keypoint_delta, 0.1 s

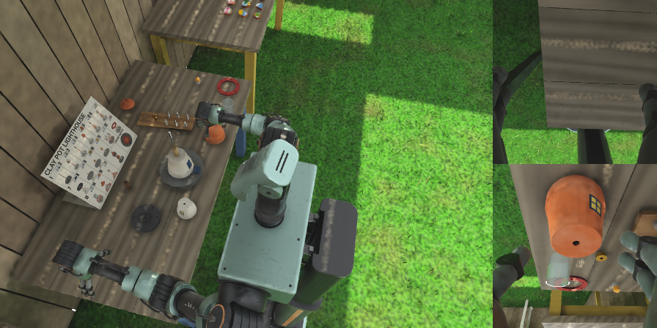R -157 1312 970, 4 92 40, -100 1 8, 90, tips 0 -54 146, 12 53 147, -12 53 146. L -514 1232 264, 0 100 0, 24 0 97, 126, tips 0 75 145, 12 -74 147, -12 -74 147. Base. Camera 1444, 0 87 50, 100 0 0

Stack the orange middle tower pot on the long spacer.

R501509504503499500494499500t500500500i500500500m500500500 L500500500500500500500500500 B500500500
